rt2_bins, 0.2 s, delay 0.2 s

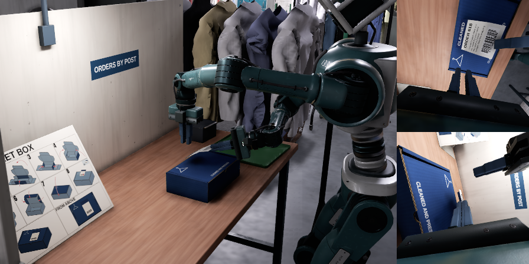R 474 13 149, 95 15 -26, 27 -5 96, 0. L 559 75 189, 0 -1 -100, -98 20 0, 12. Base. Camera 69 1440 738, 29 -90 -34, -95 -31 1

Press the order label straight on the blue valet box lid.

0 123 129 114 128 128 128 255 124 110 108 128 128 128 227 128 128 128
